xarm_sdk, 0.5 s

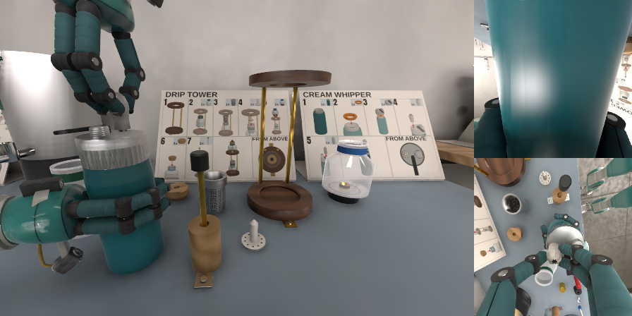R 465 95 227, 1 0 -100, -96 27 -1, 14, tips 0 -16 144, 12 16 146, -12 14 145. L 457 60 100, 36 -93 -1, 93 36 1, 33, tips 0 27 144, 12 -24 145, -12 -24 145. Base. Head -10 17. Camera 194 -16 227, 94 -17 -30, -17 -98 0
right.set_servo_cartesian([464.7, 95.5, 227.0, -179.7, 0.1, -105.9])
right.set_gripper_position(95)
right.move_thumb(0.0, -16.2, 144.4)
right.move_index(11.5, 16.2, 145.9)
right.move_middle(-11.5, 13.9, 145.1)
left.set_servo_cartesian([457.2, 60.1, 100.1, 141.4, 89.1, 72.3])
left.set_gripper_position(223)
left.move_thumb(0.0, 26.6, 143.8)
left.move_index(11.5, -23.6, 144.8)
left.move_middle(-11.5, -23.5, 145.1)
base.move(0.0, 0.0, 0.0)
head.move(-10.1, 17.3)

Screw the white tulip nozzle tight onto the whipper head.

right.set_servo_cartesian([462.9, 95.4, 226.2, -179.8, 0.1, -171.9])
right.set_gripper_position(3)
right.move_thumb(0.0, -3.7, 139.4)
right.move_index(11.5, 5.5, 142.1)
right.move_middle(-11.5, 7.4, 142.4)
left.set_servo_cartesian([458.0, 60.3, 100.0, 153.2, 89.3, 84.1])
left.set_gripper_position(118)
left.move_thumb(0.0, 1.7, 133.9)
left.move_index(11.5, -14.9, 143.0)
left.move_middle(-11.5, -13.1, 143.8)
base.move(0.1, 0.0, 0.0)
head.move(-10.1, 17.2)
